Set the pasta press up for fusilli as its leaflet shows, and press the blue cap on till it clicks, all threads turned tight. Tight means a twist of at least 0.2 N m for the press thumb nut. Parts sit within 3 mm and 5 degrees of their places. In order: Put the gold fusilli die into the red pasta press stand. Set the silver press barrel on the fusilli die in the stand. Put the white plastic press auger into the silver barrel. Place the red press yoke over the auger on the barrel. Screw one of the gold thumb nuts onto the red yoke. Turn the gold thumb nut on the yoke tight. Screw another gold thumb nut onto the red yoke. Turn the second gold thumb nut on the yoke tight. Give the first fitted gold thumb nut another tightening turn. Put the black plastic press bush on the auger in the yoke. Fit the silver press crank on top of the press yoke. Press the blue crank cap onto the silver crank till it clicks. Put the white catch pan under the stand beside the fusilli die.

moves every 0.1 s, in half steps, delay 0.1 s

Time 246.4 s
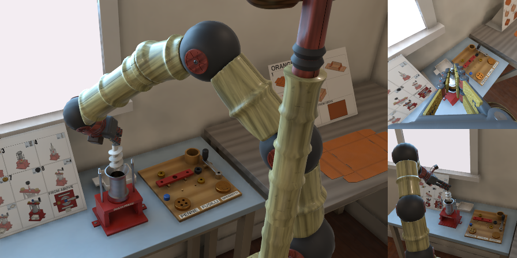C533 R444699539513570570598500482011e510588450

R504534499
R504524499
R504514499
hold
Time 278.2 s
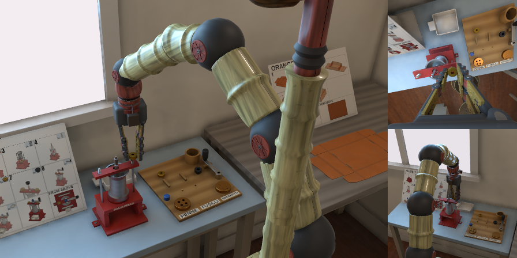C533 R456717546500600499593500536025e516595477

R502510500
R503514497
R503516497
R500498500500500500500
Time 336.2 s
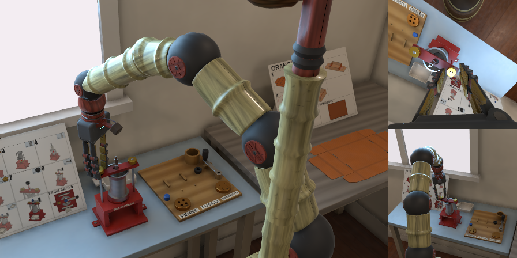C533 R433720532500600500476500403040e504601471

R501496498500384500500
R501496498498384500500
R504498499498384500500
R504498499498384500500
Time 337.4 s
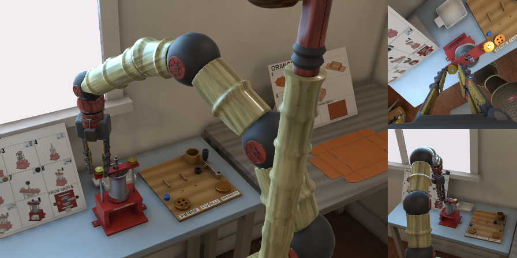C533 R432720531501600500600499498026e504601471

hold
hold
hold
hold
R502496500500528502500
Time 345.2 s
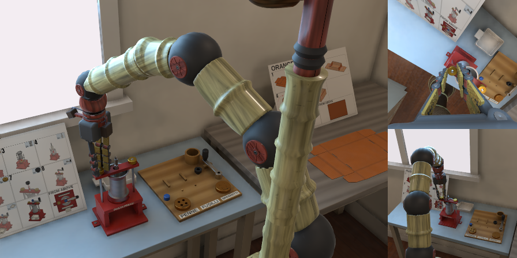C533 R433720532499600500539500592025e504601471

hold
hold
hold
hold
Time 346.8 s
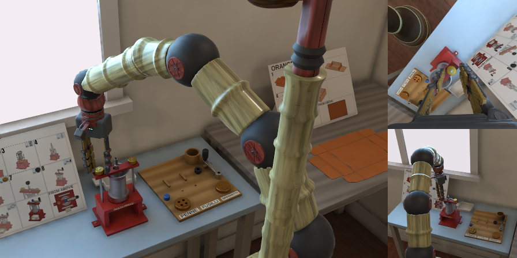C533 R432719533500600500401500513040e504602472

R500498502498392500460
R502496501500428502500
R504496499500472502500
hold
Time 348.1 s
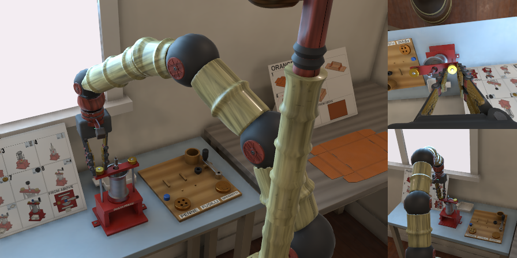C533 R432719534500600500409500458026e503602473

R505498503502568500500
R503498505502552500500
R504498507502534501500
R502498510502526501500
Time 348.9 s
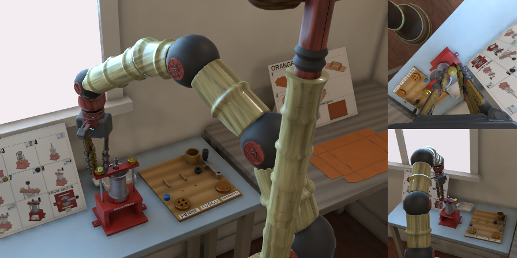C533 R433719533500600499402501520025e504602473

R505498511504526499500
R505496511502524500500
R506496509502522501500
R506496507504524501500
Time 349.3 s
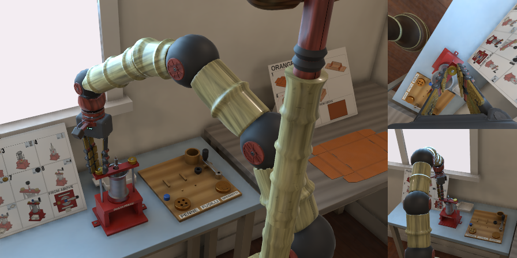C533 R433720533501600498407501536025e504602473

R506496507504528501500
R507496504504542499500
R507496502504558499500
R507496504504568499500
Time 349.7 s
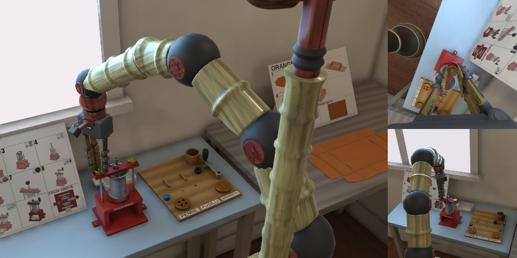C533 R433719533500600499416500554026e504602473

R510496506502568500500
R512496505502552500500
R512496505502536500500
R512496505502528500500
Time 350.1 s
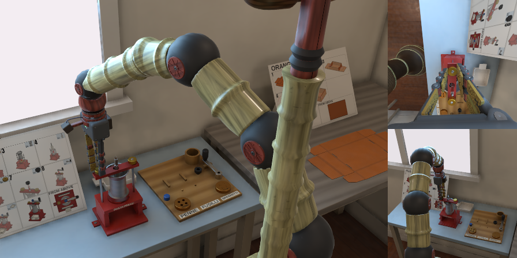C533 R433720532499600499447500585025e505601472

R512496505501526498500
R512496505501524498500
R511496503501526498500
R511496501501542498500
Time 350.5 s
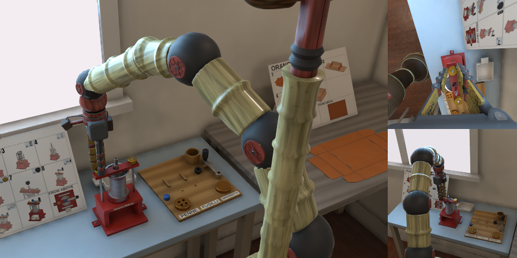C533 R433720533499600499462501592025e505601472

R510496500501560498500
R510496500501568498500
R512496499501570498500
R514496497501570498500
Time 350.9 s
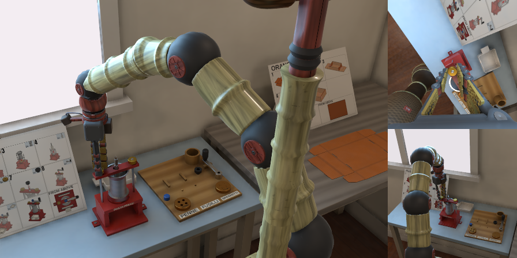C533 R433720532499600500504500600026e505600472

R509496496501564498500
R507496496499542496500
hold
R504496499500504498500
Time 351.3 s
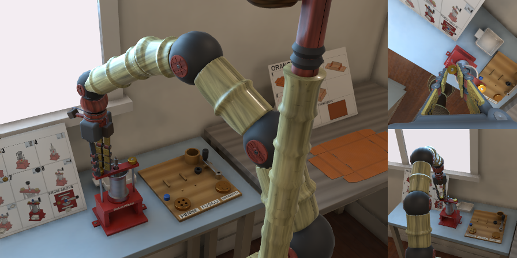C533 R434719532500600500540500592025e505600471

hold
hold
R504496501500500500515
hold
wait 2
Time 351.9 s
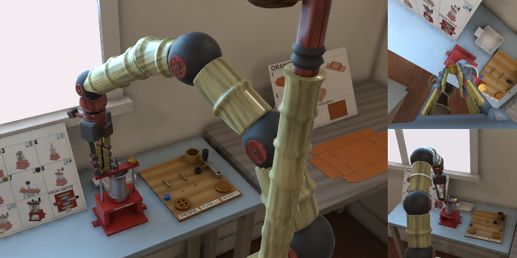C533 R434719532500600500540500592026e505600471

hold
R502498500
R502498500500494500500
R500496500500454502500
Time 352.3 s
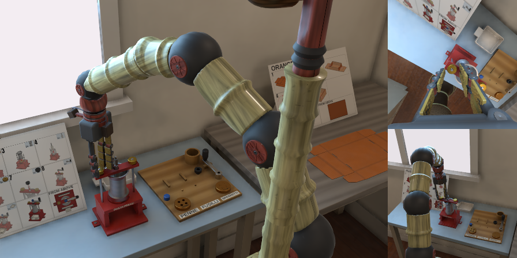C533 R434720532501600500540500592040e505601471

R500496502499412502500
R500496502498392500500
R500496502500388500500
R499496502500386500500
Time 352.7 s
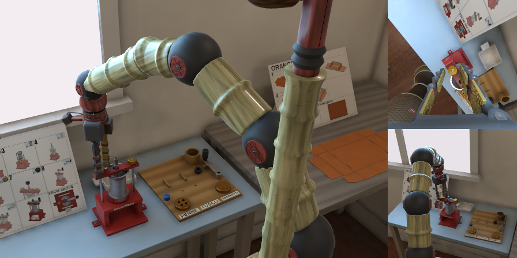C533 R433720532500600500489500599040e505601472

R500498502498386500500
R499498504498386500500
R499496504500386500500
R500496502500386500500
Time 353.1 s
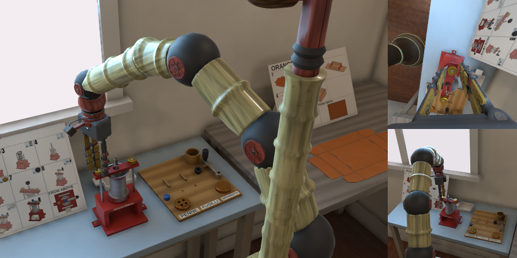C533 R432720533500600500413500550040e504602472

R500496502498388500500
R501496504498388500500
R501496504498394500460
R502498501500432500500
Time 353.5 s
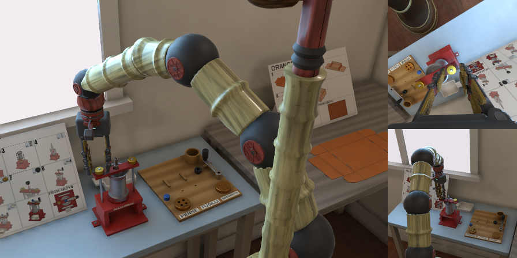C533 R432719534500600500405500470040e503602473

hold
hold
hold
hold
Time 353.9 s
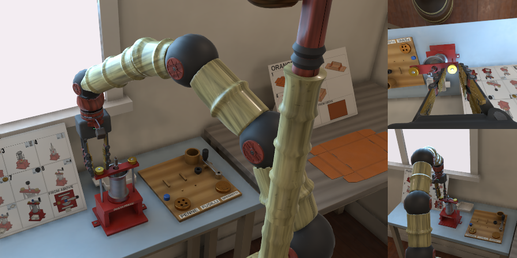C533 R432720534501600500413501452033e503602472

R502496500
hold
hold
hold
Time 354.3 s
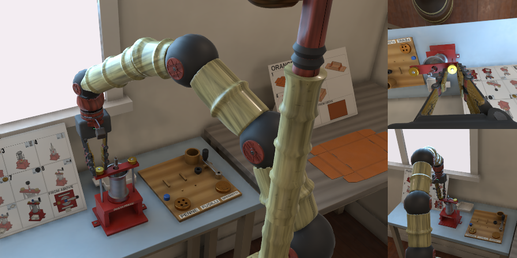C533 R432720534501600500412501452026e503602472

R504496499500528502500
R506496500500554502500
R506496500500568500500
R506496500500570500500
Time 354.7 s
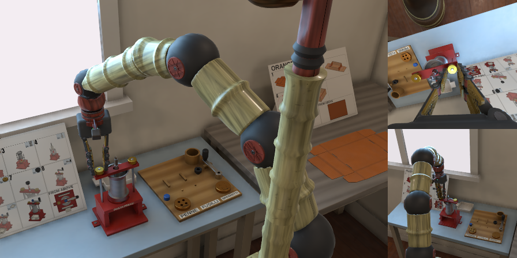C533 R432720534500600500402500481026e504602473

R506496499500568500500
R506496499500568502500
R506496499500570500500
R502496500500494500500
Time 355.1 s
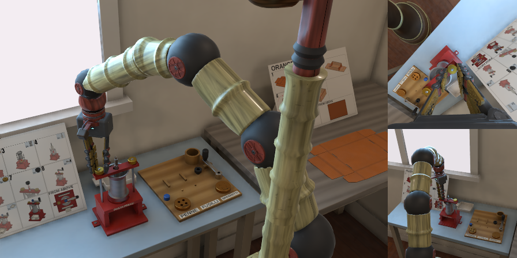C533 R433720534500600500403500523025e504602472

hold
hold
hold
hold
R504496501500500502514
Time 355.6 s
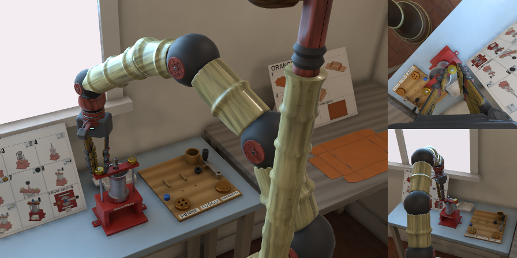C533 R433720534501600500401501515025e504602473

hold
R502496501500498500500
hold
hold
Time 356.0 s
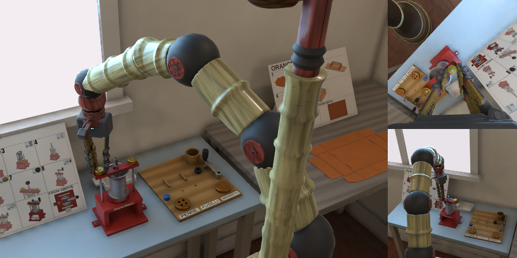C533 R433719534500600500401500514028e504602473

R504498499
hold
hold
hold
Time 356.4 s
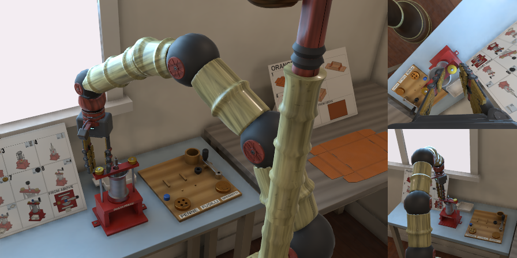C533 R433720534500600500401500514040e504602473

hold
R504488499
R504476501500498500500
R507456502500488500500
R514442507500472500500
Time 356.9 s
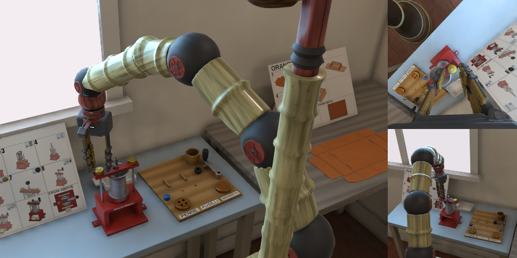C533 R433717534501600500401501513040e505600472

R527432516500452502500
R541430525499436502500
R556446533498428500500
R565470539498426499500
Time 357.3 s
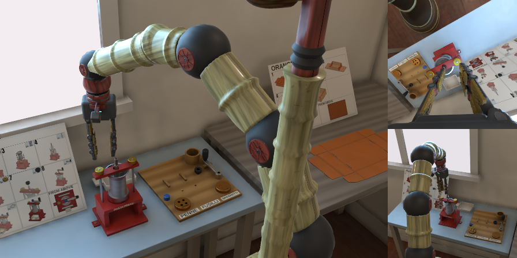C533 R438705537499600500402500481040e510595470

R565504537500426498500
R560528532500426500500
R547550523500432500500
R533560516500442500500
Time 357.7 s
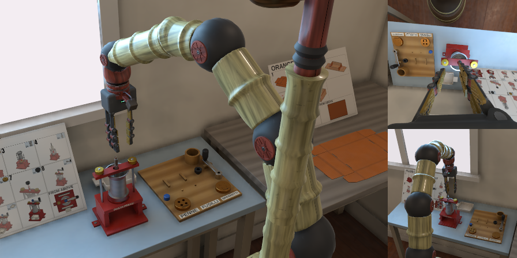C533 R450705545500600500426500433040e516594473

R520560507500460500500
R511550501500476500500
R506530499
R504514499502498500460
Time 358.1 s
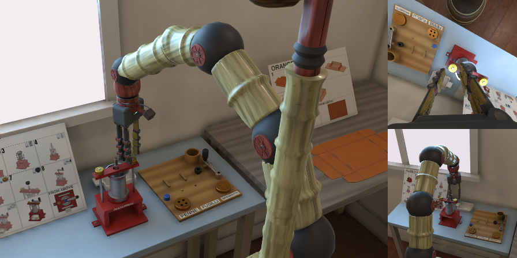C533 R455717547500600499450499413040e515598477

hold
R501498498
hold
hold
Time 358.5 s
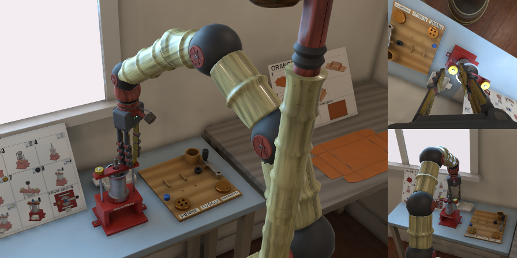C533 R455719547500600500451500413040e515598478

hold
hold
hold
hold
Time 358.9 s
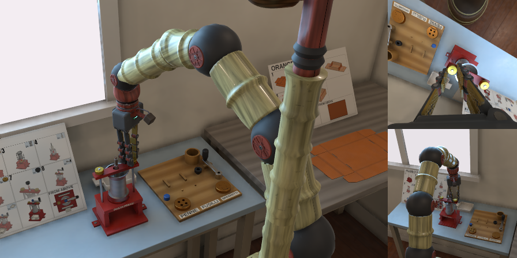C533 R455720547500600500451500413026e515598478

hold
R505496503500526500500
R505496505500554500500
R507496504500568500500
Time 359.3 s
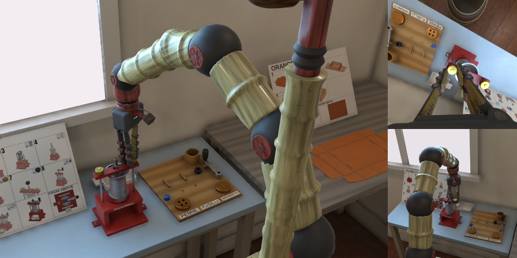C533 R455720547500600499441499419025e515599478

R509496504502570500500
R509496504502570500500
R509496504502566500500
R509496502500550500500
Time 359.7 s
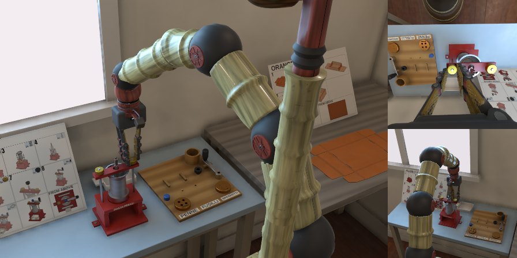C533 R455720548499600500410499457025e515598478

R509496502500534500500
R507496502502526500500
R507496502502526500500
R507496502500526498500
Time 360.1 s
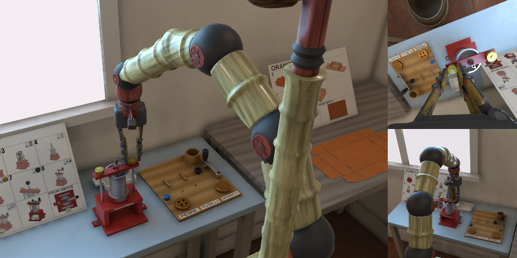C533 R456720548499600500403499477025e516598478

R507496502500524498500
R507496502502524500500
R509496502502524500500
R509496502500524500500
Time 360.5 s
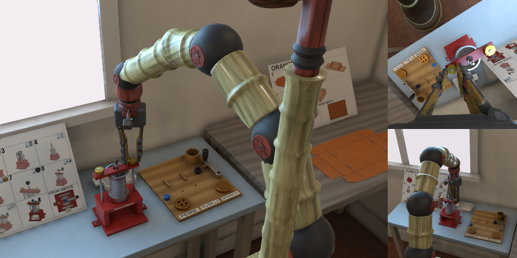C533 R456720548499600500400499496025e516598478

R509496502500526500500
R509496502502526500500
R507496502501524498500
R506496500500524498500
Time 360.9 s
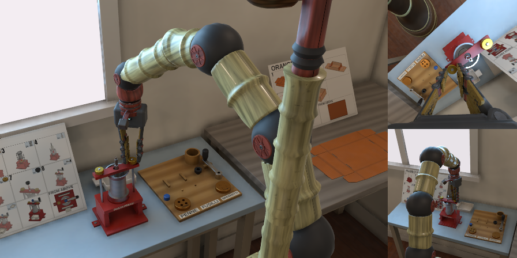C533 R456720548499600500401499512025e516598478

R506496500500526500500
R508496500502526500500
R508496500502524500500
R509496502500524498500
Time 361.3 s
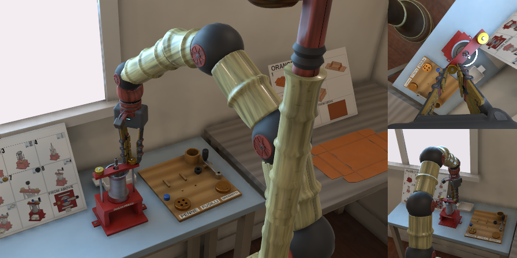C533 R456720548499600500404499528025e516598477

R509496502500526498500
R508496500500526498500
R504496499500500500500
hold
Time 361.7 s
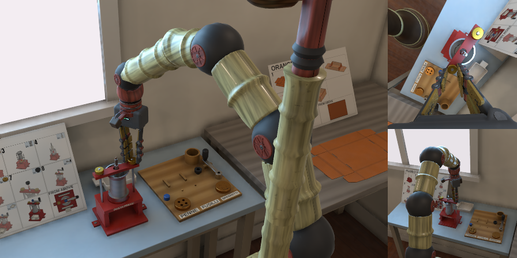C533 R457720548499600500409499542025e516598478

hold
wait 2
R504496499500500500517
hold
hold
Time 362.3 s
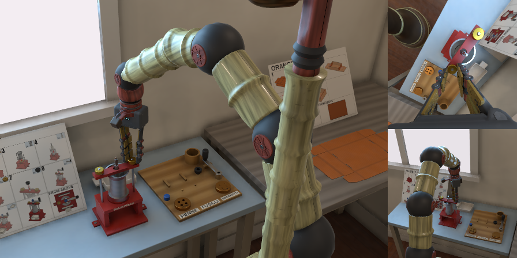C533 R457720548499600500407499538025e516598478

hold
hold
hold
R502498500
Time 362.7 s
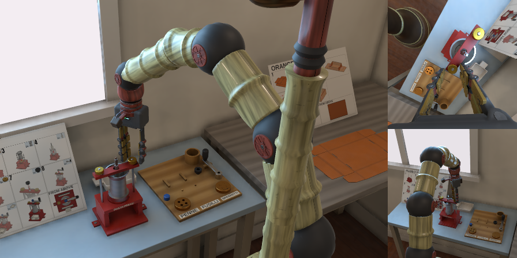C533 R457720548499600500407499538042e516598478

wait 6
R501498498
hold
hold
R502494500
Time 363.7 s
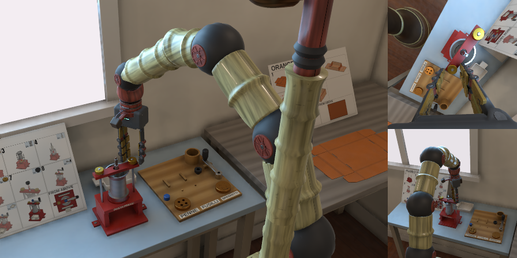C533 R456720548499600500407499538042e516598478

R502488500
R504480501
R509468504
R517458512
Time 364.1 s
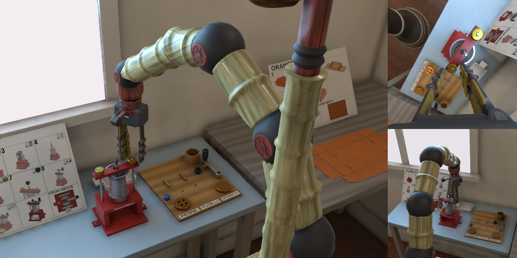C533 R457717548499600500407499538042e517596477

R534456529500502500500
R552466545500508500500
R570486559500516500500
R579506567500522500500
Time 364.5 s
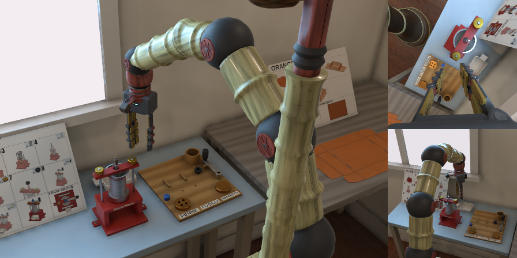C533 R467710557499600500410499543042e522595479

R581530566500528500500
R578548563500532498500
R574562558501534498500
R570566557502534500500
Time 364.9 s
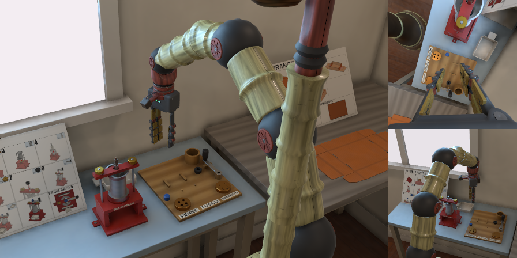C533 R483720571499600499422500562042e527601489

R569570555502532500500
R568570557502532500500
R564570558501534498500
R564572556501534498500
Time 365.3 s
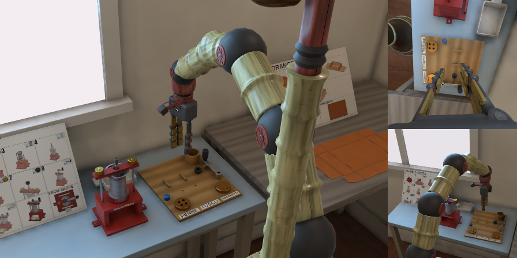C533 R497735584499600499439501579042e531611501

R559576553502532500500
R550580545504528499500
R535578532504524499500
R521570519502516500500
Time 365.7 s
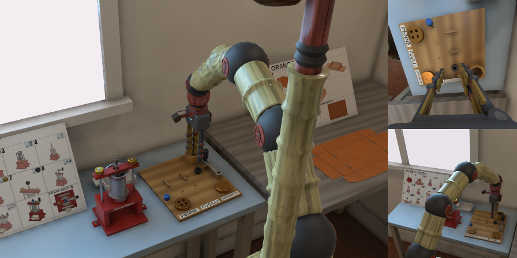C533 R508753594500600499457501590042e535624511

R509550510502508500500
R504530501502504500500
hold
hold
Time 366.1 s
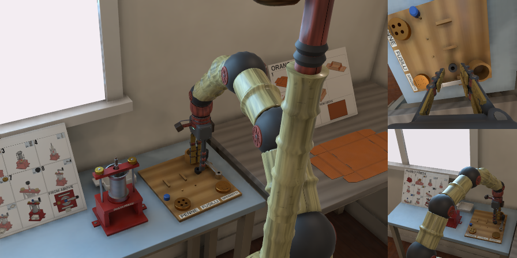C533 R510761596500600499461501592042e535630514

R500496498
hold
hold
R499496496
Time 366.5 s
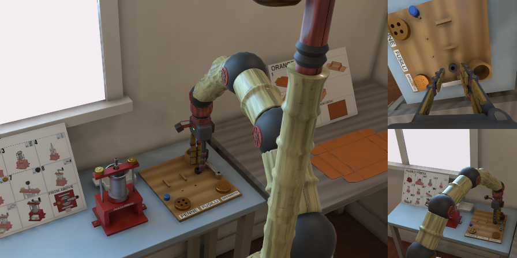C533 R510761596500600499461501592042e535630514

hold
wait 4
R499496496
R497496497
hold
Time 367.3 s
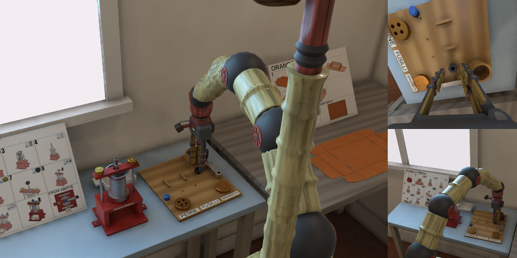C533 R509761596500600499461500592042e535630514

hold
hold
R501502498502500500500
R500508498
R500516498
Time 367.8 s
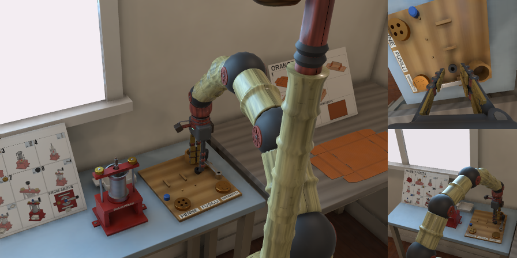C533 R509761596500600500461500592042e535630514

R500520498
R500516498
R500508498
R500502498
